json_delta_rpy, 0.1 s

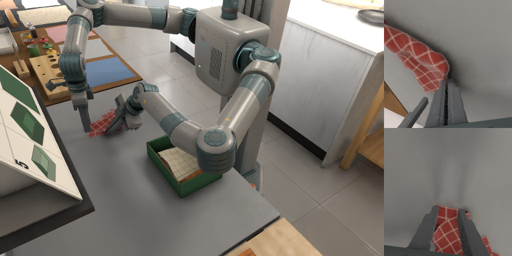R 649 -66 819, -1 0 -100, -28 -96 0, 36. L 578 -12 806, 39 -49 -78, 9 86 -50, 3. Base. Camera 826 875 1549, -45 -63 -64, -83 55 4

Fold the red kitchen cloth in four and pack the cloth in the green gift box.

{"right": {"position": {"x": 0.0, "y": 0.7, "z": -5.1}, "rotation": {"roll": 0.1, "pitch": -0.3, "yaw": 2.5}}, "left": {"grip": 0.00}}
